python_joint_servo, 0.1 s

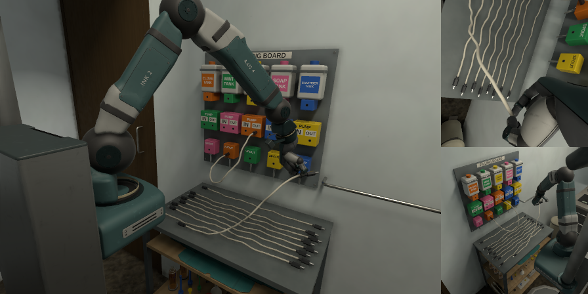R joints 34 24 109 18 -94, 501 -341 288, 1 -73 -68, 64 53 -56, 0, tips 18 35 107, 19 51 108, 6 45 63. Torso joints 803. Base. Camera -251 -489 591, 82 50 -28, 53 -85 3
arm.servo_j([0.595, 0.426, 1.910, 0.310, -1.646])
arm.gripper.move(0.000)
arm.move_thumb(0.018, 0.035, 0.107)
arm.move_index(0.019, 0.051, 0.108)
arm.move_middle(0.006, 0.045, 0.063)
torso.move(0.803)
base.move(0.000, 0.000, 0.000)

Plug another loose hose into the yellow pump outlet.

arm.servo_j([0.568, 0.428, 1.794, 0.462, -1.779])
arm.move_thumb(0.019, 0.044, 0.103)
arm.move_index(0.021, 0.043, 0.103)
